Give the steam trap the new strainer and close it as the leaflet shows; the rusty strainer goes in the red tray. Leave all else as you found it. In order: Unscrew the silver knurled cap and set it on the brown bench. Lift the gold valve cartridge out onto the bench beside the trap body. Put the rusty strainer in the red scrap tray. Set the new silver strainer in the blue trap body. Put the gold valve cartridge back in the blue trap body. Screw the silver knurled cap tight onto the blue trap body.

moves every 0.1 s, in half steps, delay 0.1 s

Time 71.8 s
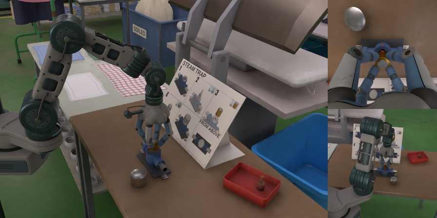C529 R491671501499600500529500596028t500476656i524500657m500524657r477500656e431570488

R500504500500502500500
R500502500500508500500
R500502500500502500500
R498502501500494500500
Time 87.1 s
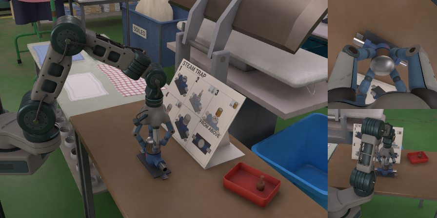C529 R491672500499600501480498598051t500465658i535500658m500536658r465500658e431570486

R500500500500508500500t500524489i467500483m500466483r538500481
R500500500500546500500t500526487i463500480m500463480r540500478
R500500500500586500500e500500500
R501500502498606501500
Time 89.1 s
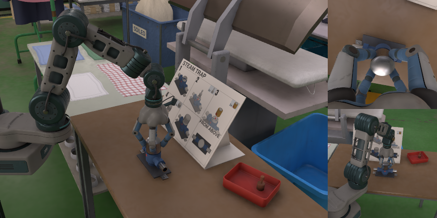C529 R491673501499600501485501401047t500467657i533500657m500533657r467500657e431568496

R500500500501608502500t500519492i472500487m499472487r531500485
R500500500501608502500t500507498i490500497m500490497r511500497
R500500500501602502500t500499500i501500500m500501500r499500500
R500500500501566502500t500497500i503500500m500503500r497500500
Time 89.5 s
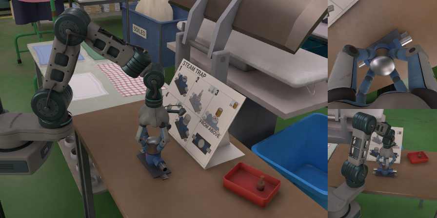C529 R491673501499600501419500442048t500467657i534500657m500534657r466500658e431568500

R500500500500516500500t500495500i505500500m500504500r495500500
R500500500500458500500t500494500i506500500m500506500r493500499
R499500498502414499500r495500499
R500500500502394499500m500502500
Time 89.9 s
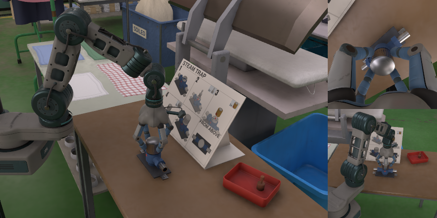C529 R491673501499600501420500440060t500461657i539500657m500539657r460500658e432568501

R500500500501390498500i501500500e498500478
R500498500501390498500
R499498498502390499500
R500500500502390499500
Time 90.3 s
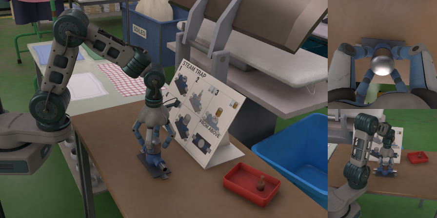C529 R491672500499600501489501401063t500459657i541500657m500541657r459500657e431568497

R501500502501390498500
R500500500501390498500
R499500498502390499500
R500500500502390499500
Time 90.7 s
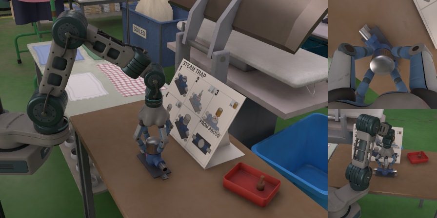C529 R491672501499600501565502424063t500459657i541500657m500541657r459500657e431568494

R500500500501392498500
R500500500501392498500
R500500500500390500500
R500500500500390500500
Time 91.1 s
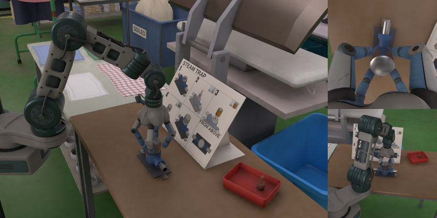C529 R491672501499600502600501495063t500459657i541500657m500541657r459500657e431569491

R500500500501390498500
R500500500501390498500
R500500500502392499500
R500500500500392500500
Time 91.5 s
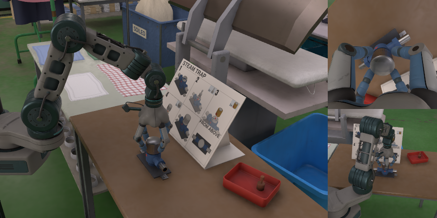C529 R491672501499600501572500569063t500459657i541500657m500541657r459500657e431569489

R500500500499390498500t500504500i496500500m500496500r504500500
R500500500501390498500
R500500500502398499500t500504500
R500500500500436500500t500504500i496500500m500496500r504500500
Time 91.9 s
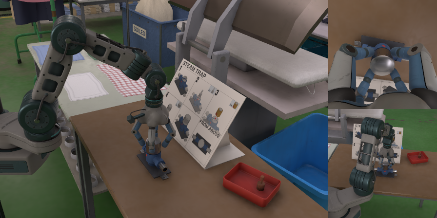C529 R491673501499600502500498600056t500463657i538500657m500538657r462500657e431570487

Rt500504500i496500500m500496500r504500500
Rt500504500
R500500500500500500500t500499500i496500500m500496500r504500500
Rt500504499i495500499m500494499r505500499
Rt500514494i480500492m500480492r520500492
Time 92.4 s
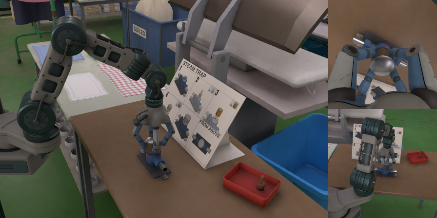C529 R491673501499600501481499598051t500465658i535500657m500534657r465500657e431571486

R500500500500508500500t500524490i467500484m500467484r533500484
R500500500500546500500t500526488i463500480m500463480r537500480
R500498500500586500500r536500481e498498499
R500498500498606501500t500524489
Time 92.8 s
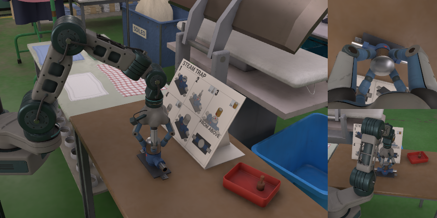C529 R491673501499600501503499600046t500467657i533500657m500533657r467500657e431570487

R500498500498610501500
R500498500499610502500
R500498500501610502500
R500498500499610502500
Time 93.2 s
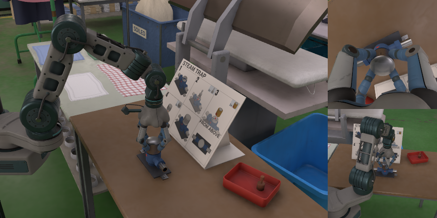C529 R491673501499600501575500567046t500467656i533500657m500532657r467500657e431570488

R500498500499610502500
R500498500499610502500
R500498500499610502500
R500498500499610502500
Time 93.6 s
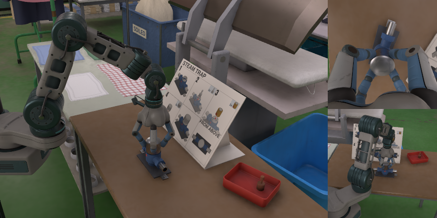C529 R491673501499600501600501491046t500467657i533500657m500532657r467500657e431569490

R500498500499610502500
R500498500501610502500
R500498500501608502500e502500506
R500498500499608502500
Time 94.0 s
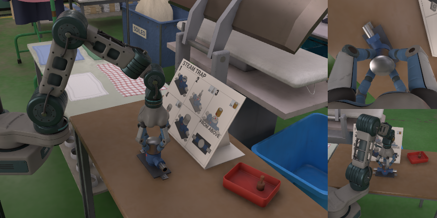C529 R491673501500600501562501421046t500467657i533500657m500532657r467500657e431568494

R500498500499610502500
R500498500501610502500
R500498500501610502500
R500498500501610502500
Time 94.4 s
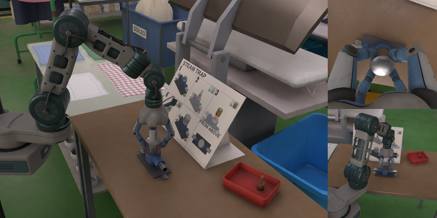C529 R491673501499600501486501401046t500467657i533500657m500532657r467500657e431568496

R500498500501610502500t500519493i472500487m500472487r528500487
R500498500501610502500t500506498i490500497m500490497r510500497
R500498500501602502500t500499500i501500500m500501500r499500500
R500498500501564502500t500497500i503500500m500503500r497500500
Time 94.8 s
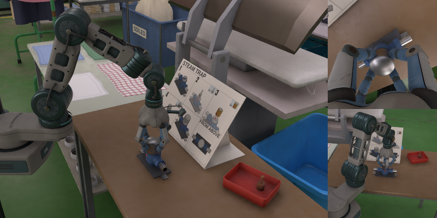C529 R491673501499600501418500442048t500466657i533500657m500533657r466500657e432568500

R500500500500516500500t500495500i505500500m500504500r495500500
R500500500500458500500
R500500500502414499500t500498500e501500479
R500500500502394499500t500499500i502500500m500503500r498500500
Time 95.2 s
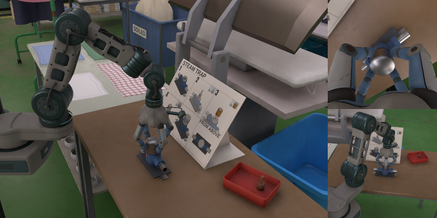C529 R491673501499600501420500440057t500462657i538500657m500537657r462500657e432568501

R499500498501390498500t500498500i502500500
R498500501501390498500r498500500
R498500501502392499500m500502500
R500500500502392499500m500501500
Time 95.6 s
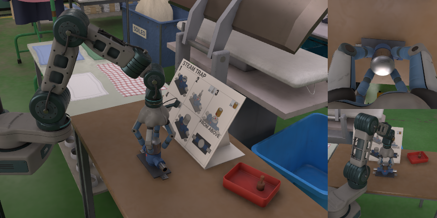C529 R491673501499600501489501401061t500460657i540500657m500540657r460500657e431568497

R502500499502390499500i501500500
R500500500501390498500
R500500500501392498500
R500500500502392499500
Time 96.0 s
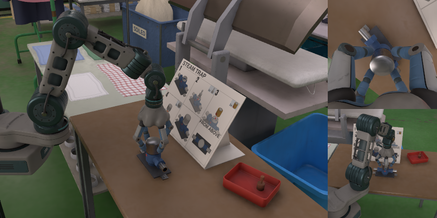C529 R491673501499600501564502423062t500459657i541500657m500540657r459500657e432568494

R500500500500390500500
R500500500499390498500
R500500500501392498500
R500500500502392499500
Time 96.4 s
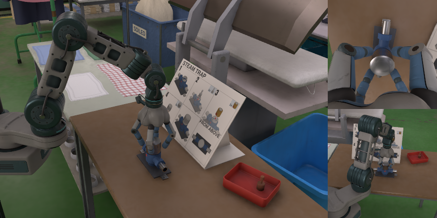C529 R491673501499600501600501494062t500459657i541500657m500540657r459500657e432569491

R500500500502392499500
R500500500502392499500
R500500500499390498500
R500500500499390498500
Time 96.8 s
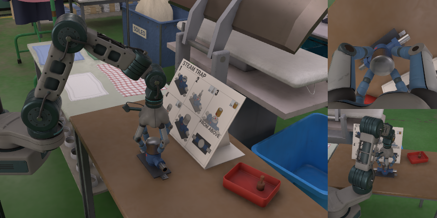C529 R491673501499600502574500568062t500459657i541500657m500540657r459500657e432570489

R500498500501392498500
R500498500502392499500
R499500498502392499500t500504500i496500500m500495500r505500500
R500500500501390498500
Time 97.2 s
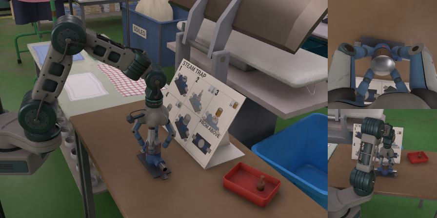C529 R491673501499600502502498600062t500460657i541500657m500540657r459500657e431570487

R500500500501398498500r505500500e496508486
R500500500499436498500t500504500i496500500m500495500r505500500
Ri496500500m500495500r505500500
R500500500500498500500t500504500i496500500m500500501r501500500
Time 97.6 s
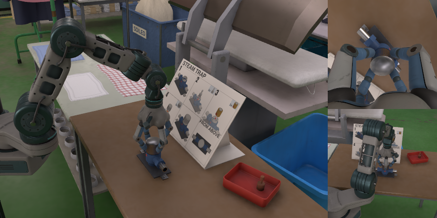C529 R491673501499600501445498584052t500465657i536500657m500535658r465500658e431572485

Rt500503499i495500499m500494498r506500498
R500500500500508500500t500513495i480500492m500478491r521500491
R500500500500546500500t500521491i467500484m500465482r535500483
R500500500498586501500t500524489i463500481m500462479r538500480
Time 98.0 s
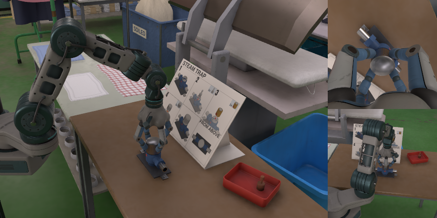C529 R491673501499600501451498587048t500467657i534500657m500533657r467500657e431572485

R500498500499606502500i464500481r537500480
R500498500499610502500
R500498500499610502500
R500498500499610502500
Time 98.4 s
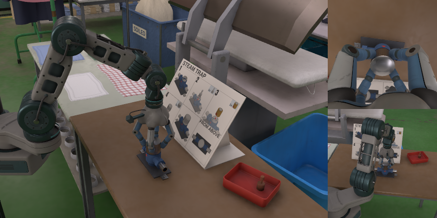C529 R491673501499600501525499597047t500467656i533500657m500533657r468500657e431571486

R500498500499610502500
R500498500499610502500
R500498500499610502500
R500498500499608502500
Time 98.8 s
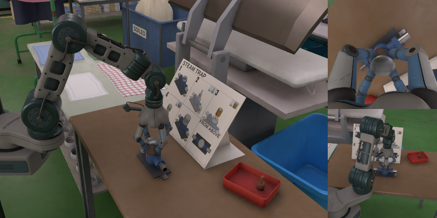C529 R491673500499600501588500548047t500467656i533500657m500533657r468500657e432570489

R500498500499608502500
R500498500501610502500e502498506
R500498500501610502500
R500498500501610502500
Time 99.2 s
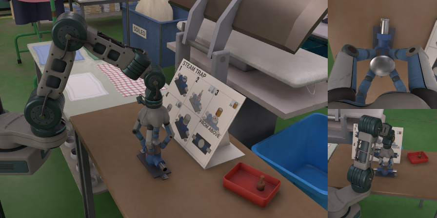C529 R491673500500600501595501469046t500467656i533500657m500533657r468500657e431569491

R501498502499610502500
R500498500499610502500
R500498500501610502500
R500498500501610502500
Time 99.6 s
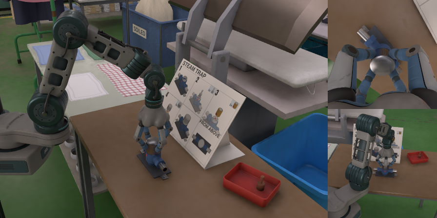C529 R491673501499600500543501410046t500467656i533500657m500533657r468500657e431568494

R500498500501610502500
R500498500501610502500e502498508
R500498500501608502500
R500498500501602502500
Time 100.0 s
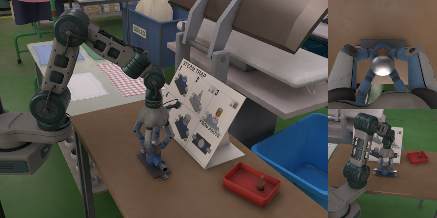C529 R491673501499600501464500407046t500467656i533500657m500533657r468500657e432568497

R500498500500566500500
R500498500500526500500
hold
hold
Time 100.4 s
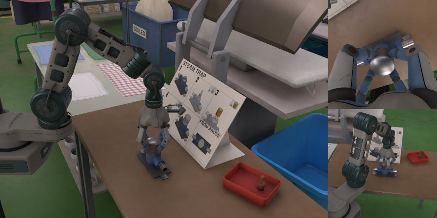C529 R491673501499600501433500426046t500467656i533500657m500533657r468500657e432568499

Rt500517493i472500487m500471487r529500487
Rt500506498i490500497m500490497r510500497
Rt500499500i501500500m500501500r499500500
Rt500497500i503500500m500503500r497500500
Rt500495500i505500500m500505500r496500500
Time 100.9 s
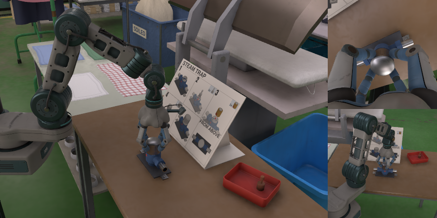C529 R491673501499600501433500426049t500466656i534500657m500534657r466500657e432568499

Rt500492501i507500500m500508500r492500500
Rt500494501
Rm500504500r495500500
R500496500t500495500i506500500m500506500r494500500
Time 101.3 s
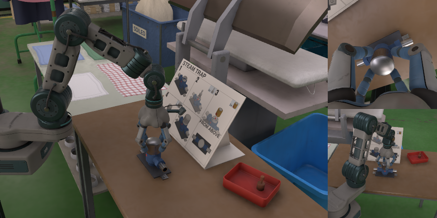C529 R491673501499600501431500428064t500459657i541500657m500541657r459500658e432568499

R500478500499500498500t500483500i517500500m500517500r483500500
R498456501498500494500i517500500
R492430500498500484500t500488500
R487416499498502469500
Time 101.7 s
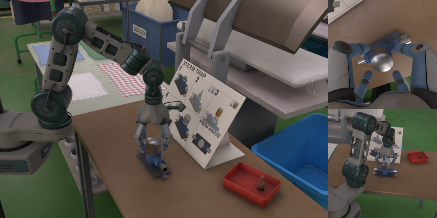C529 R491668501501600501431501428091t500445657i554500657m500554658r446500658e428566499

R479416499501502456500
R473426501501502450500
R465432499501502450500r499500500e343520487
R463438500501502452500e348540483
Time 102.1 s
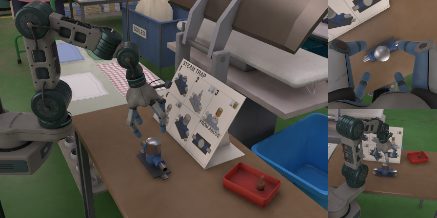C529 R488651501530595500433521429099t500440657i559500657m500559657r441500658e401563499

R473458499501502466500
R485478500500500484500
R494488502500500494500
R492490500501500496500
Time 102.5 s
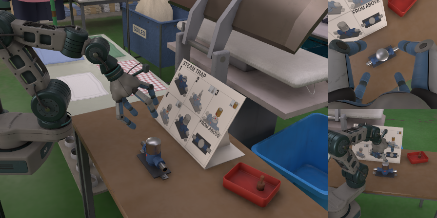C529 R483642501554584500440538429100t500440657i559500657m500559657r441500658e378570497

R490488501500500494500
R494488500498500494500e481512476
R494488500498500494500e495506427
R493488498500500494500e507502388
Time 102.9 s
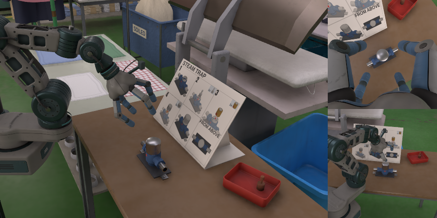C529 R481639501557582500442540429100t500440657i559500657m500559657r441500658e373573495

R493490498e511500404
R494494502501500498500e508502452
hold
R500500500
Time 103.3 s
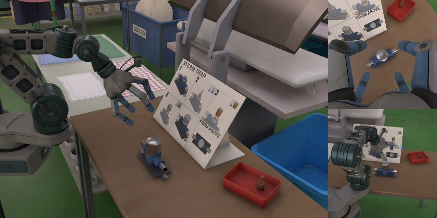C529 R480637501560580500443543430100t500440657i559500657m500559657r441500658e374574477

hold
hold
hold
hold
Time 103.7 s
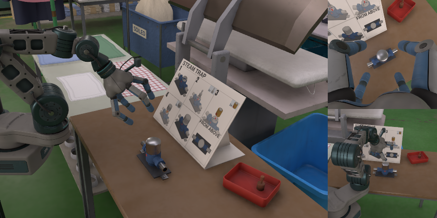C529 R480637501560580500443543430100t500440657i559500657m500559657r441500658e374574477

hold
hold
hold
hold
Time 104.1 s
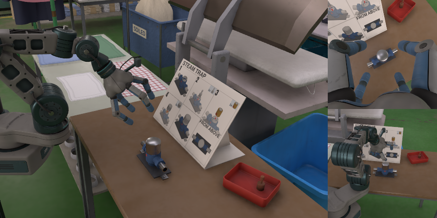C529 R480637501560580500443543430100t500440657i559500657m500559657r441500658e374574477

hold
hold
hold
hold
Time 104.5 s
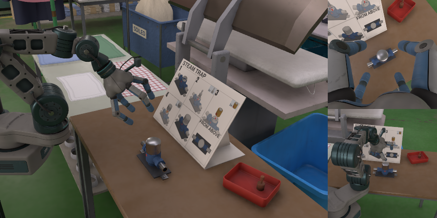C529 R480637501560580500443543430100t500440657i559500657m500559657r441500658e374574477

done
